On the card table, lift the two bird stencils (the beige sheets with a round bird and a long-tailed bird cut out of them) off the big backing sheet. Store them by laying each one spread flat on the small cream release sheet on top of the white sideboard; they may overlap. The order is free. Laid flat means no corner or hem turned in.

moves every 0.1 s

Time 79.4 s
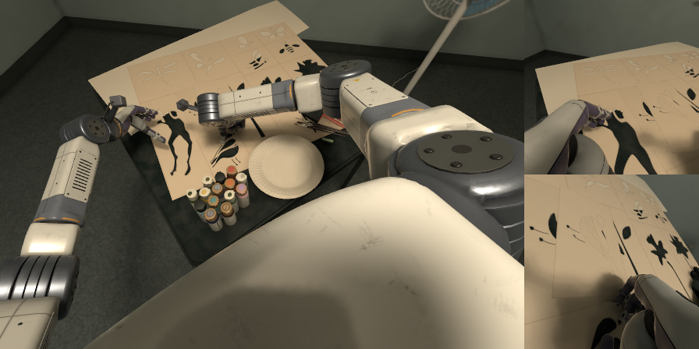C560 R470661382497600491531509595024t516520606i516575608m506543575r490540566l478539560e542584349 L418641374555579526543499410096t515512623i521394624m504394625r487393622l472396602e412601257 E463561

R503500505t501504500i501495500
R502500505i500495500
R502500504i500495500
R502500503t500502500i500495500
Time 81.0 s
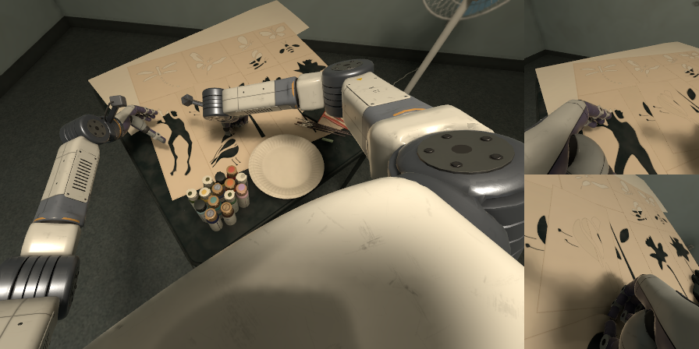C560 R473661387497600491531509595000t518536607i519551608m506543575r490540566l478539560e543583349 L418641374555579526543499410096t515512623i521394624m504394625r487393622l472396602e412601257 E463561

hold
Rt500505499i500499499
Rt500503498i500497497m500500499l500500499
Rt500506496i500494495m500500497r500500498l501500498
Rt501508495i502490494r500500497l501500497
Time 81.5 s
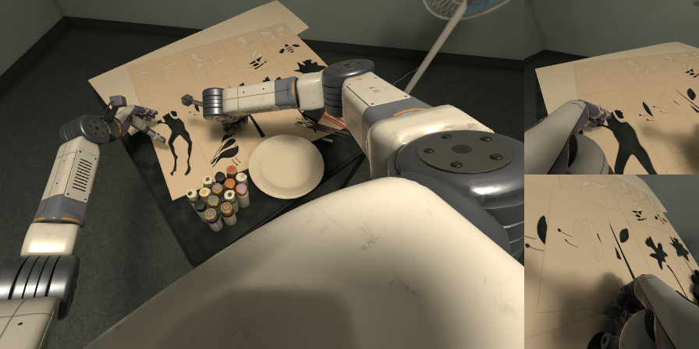C560 R473661387497600491531509595000t518538607i519551608m506543574r490540566l478539559e543583349 L418641374555579526543499410096t515512623i521394624m504394625r487393622l472396602e412601257 E463561

R500499499i502491494m500500497r500500497
R499498497m500500497r500500497l501500497
R499497496m500500497r500500497
R498496495m500500497r500500497l500500498
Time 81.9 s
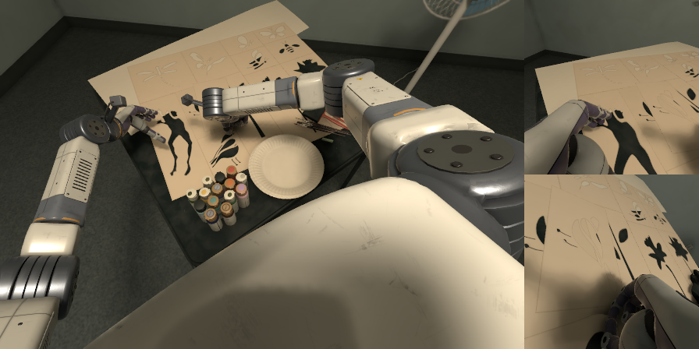C560 R473661387497600492532509594000t518539606i520550607m506544570r490540562l479540556e543583349 L418641374555579526543499410096t515512623i521394624m504394625r487393622l472396602e412601257 E463561

R497496494m500500497r500500497l500500498
R496495493m500500497l500500498
R496495492m500500497r500501497l500501498
R496495491m500500497l500501498
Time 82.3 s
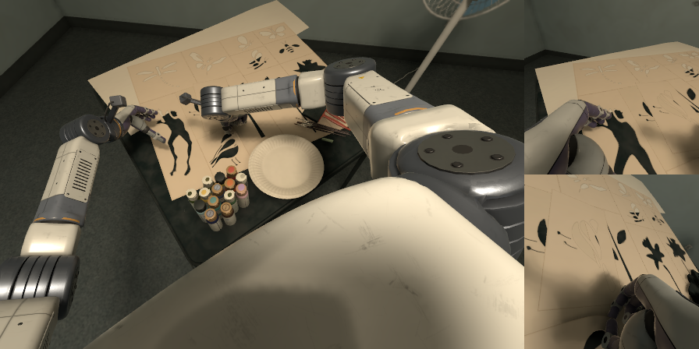C560 R472658385497600492532509594000t517539606i520550607m506544566r490540559l479540553e544582349 L418641374555579526543499410096t515512623i521394624m504394625r487393622l472396602e412601257 E463561

R496496490
R496495489m500501498r500501499l500501499e499496502
R496495489l500501499
R497495490m500501499r500501499
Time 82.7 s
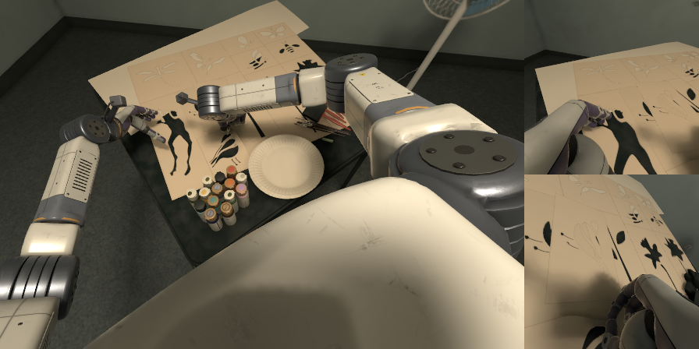C560 R471655382497600492531509595000t517538606i520551607m506545563r490541557l478541551e544581350 L418641374555579526543499410096t515512623i521394624m504394625r487393622l472396602e412601257 E463561

R497496491r500501499
R498496492
R499497494r499501499
hold
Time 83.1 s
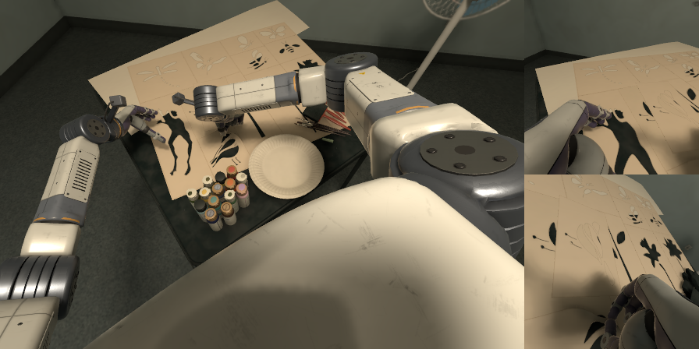C560 R470653379497600491531509595000t518538607i520550607m506545563r490542556l478542551e544580350 L418641374555579526543499410096t515512623i521394624m504394625r487393622l472396602e412601257 E463561

R500500499
Rr500501500
hold
R500500499 L499500499
R500495494 L495497491501498499500
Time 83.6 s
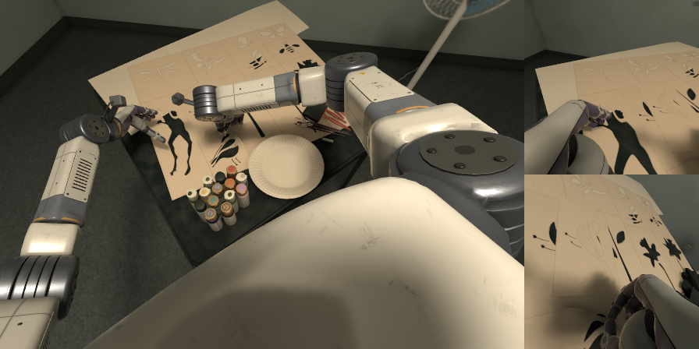C560 R470653379497600491531509595000t518538607i520549607m506545563r490543556l478542551e544580350 L418641374555579526543499410096t515512623i521394624m504394625r487393622l472396602e412601257 E463561

R499490490 L490493481502496499500
R498486487 L484488469503494499500
R497485486 L480485461504493499500e479518454
R497485486499500501500 L478484456504492498500
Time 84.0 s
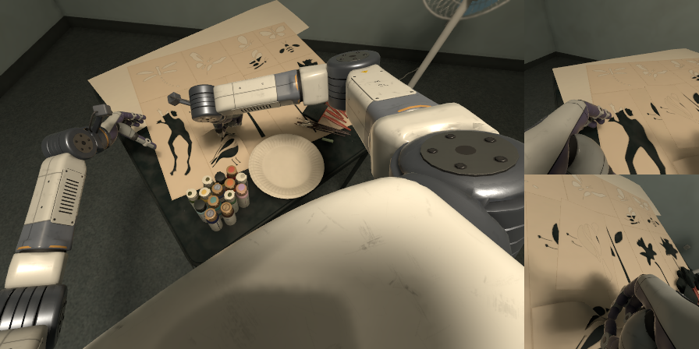C560 R469648374497600491531509595000t518538607i520549607m506545563r490543556l478542551e544579350 L412636363554578533550502413096t515512623i521394624m504394625r487393622l472396602e406608244 E463561

R498486487 L478484456504491498500
R499486487499500500500 L479483456504491498500
R498485486 L479483456504492498500
R497483484499500500500 L481483455504492498500
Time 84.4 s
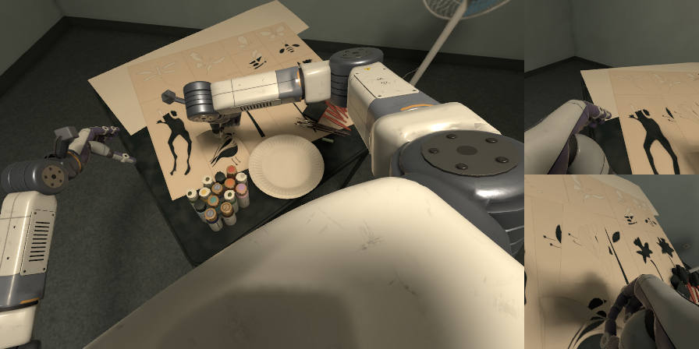C560 R469642369496599490531510594000t518538607i520549607m506545563r490543556l478542551e545578351 L403629345551574544561506421096t515512623i521394624m504394625r487393622l472396602e401613223 E463561

R497482482e498492503 L483483454504492499500
R498481482498500500500 L488482453504492499500
R498481482 L491481453503493499500
R498481482498500500500 L494481453503494498500
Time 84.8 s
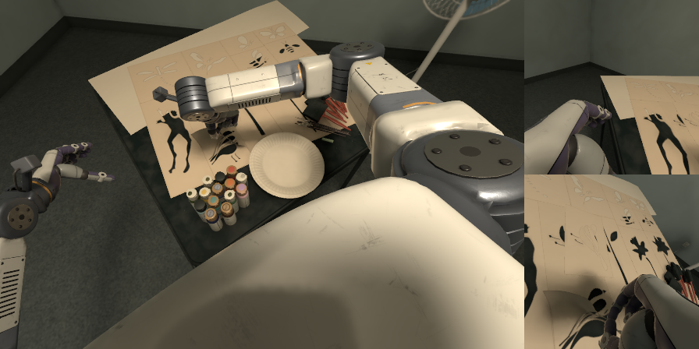C560 R468636363496599489531512594000t518538607i520549607m506545563r490543556l478542551e544576352 L398623329546571553569509428096t515512623i521394624m504394625r487393622l472396602e400615204 E463561

R497481481 L495481452503494498500
R497480481498500500500 L496481452503493498500
R497479481498500501500 L497481452503493499500
R498479482498500501500e495488504 L497481452504493499500
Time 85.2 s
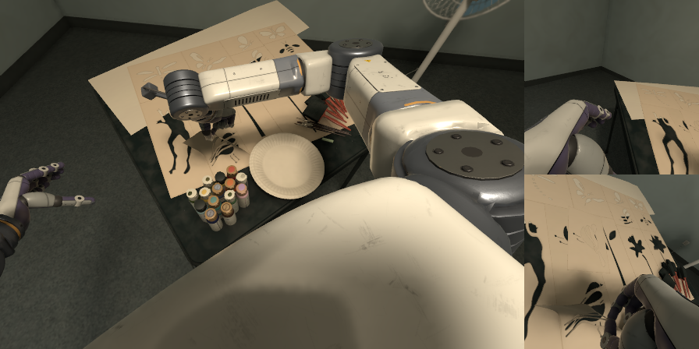C560 R467627354495599486531514594000t518538607i520549607m506545563r490543556l478542551e543574352 L396614308541567561576511436096t515512623i521394624m504394625r487393622l472396602e401613184 E463561

R498479482498500501500e494481506 L497481452504494499500
R498478483497500500500e493478506 L497482455503494499500
R498477483497500500500e492478505 L497483458502494499500
R498476485497500501500e494475505 L497487467502495499500
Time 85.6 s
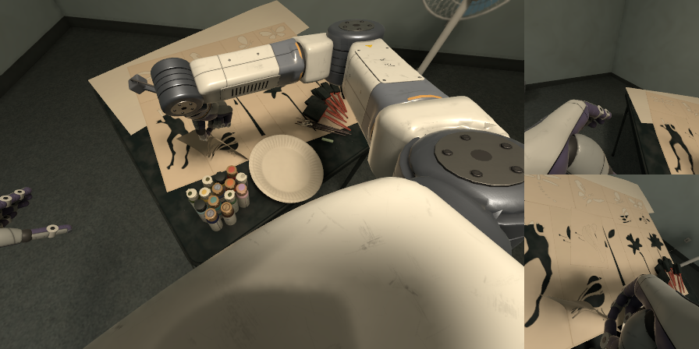C560 R466618346494598483531518593000t518538607i520549607m506545563r490543556l478542551e540566355 L394606289536564568582513444096t515512623i521394624m504394625r487393622l472396602e406607165 E463561

R498474488497500501500e495473505 L498491477502497499500
R499470494495500501500e500467505 L499496488
R499466498494500501500e502463504 L499499496
R501464504494500501500e507460503 L499500500
